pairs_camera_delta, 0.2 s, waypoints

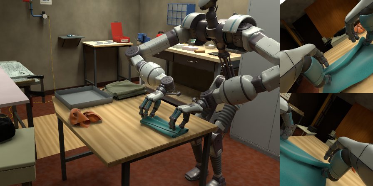R 44 134 1549, -34 94 -4, -60 -25 -76, 33, tips 21 31 153, 30 84 154, 6 84 154. L 192 186 1432, -44 90 1, 72 35 60, 31, tips 21 -33 153, 30 -84 154, 6 -84 154. Base. Camera 1372, 3 -95 -31

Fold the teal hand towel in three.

R: position x=+1 y=+0 z=+0 rotation rx=+0.2 ry=+0.1 rz=-0.3 grip=-1 thumb thumb_x=+0 thumb_y=+0 thumb_z=+0 index index_x=+0 index_y=+1 index_z=+0 middle middle_x=+0 middle_y=+1 middle_z=+0 | L: position x=+0 y=+0 z=+0 rotation rx=+0.2 ry=+0.1 rz=-0.3 grip=+3 thumb thumb_x=+0 thumb_y=+4 thumb_z=+0 index index_x=+0 index_y=-1 index_z=+0 middle middle_x=+0 middle_y=-1 middle_z=+0 | base forward=+0 left=+0 turn_left=+0.0
